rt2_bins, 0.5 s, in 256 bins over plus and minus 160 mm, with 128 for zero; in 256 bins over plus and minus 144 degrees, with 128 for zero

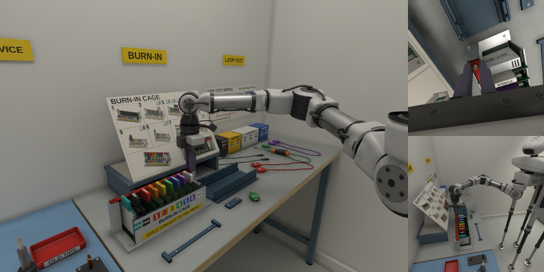R 805 4 983, 0 0 -100, -98 19 0, 14. Base. Camera 272 482 1311, 67 -68 -29, -71 -70 1

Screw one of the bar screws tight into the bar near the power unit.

0 128 128 128 128 128 184 223 128 128 128
